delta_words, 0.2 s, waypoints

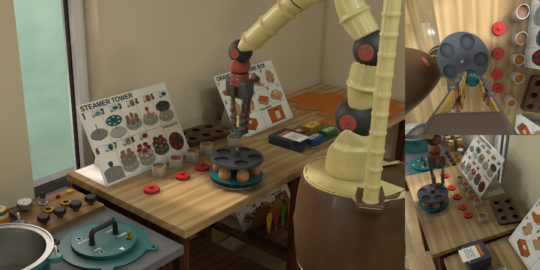R 131 747 2010, 0 100 1, -72 0 70, 30. Base. Camera 928, 0 36 93, 100 0 0

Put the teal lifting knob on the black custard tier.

R left 6 up 1 near 38 tipnear 1 ccw 7 close 6 B500500500
